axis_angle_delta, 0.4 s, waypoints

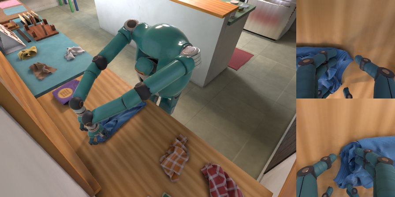R 568 -54 810, -9 5 -99, -99 -9 9, 40, tips 0 -29 145, 12 28 146, -12 29 147. L 581 64 809, -6 -3 -100, 100 7 -7, 40, tips 0 29 145, 12 -28 146, -12 -28 147. Base. Camera 743 642 1761, -47 -48 -74, -71 70 0

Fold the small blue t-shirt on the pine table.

right position: 0.0 0.0 -0.3; rotation: 0.94 -0.35 0.07 0.2; gripper: 4.1; thumb: 0.0 0.0 0.0; middle: 0.0 -0.1 -0.1
left position: 0.0 0.0 -0.5; rotation: -0.90 0.01 0.43 0.1; gripper: 4.0; thumb: 0.0 0.0 0.0; index: 0.0 0.0 0.0; middle: 0.0 0.1 -0.1
base: -0.1 0.0 0.0
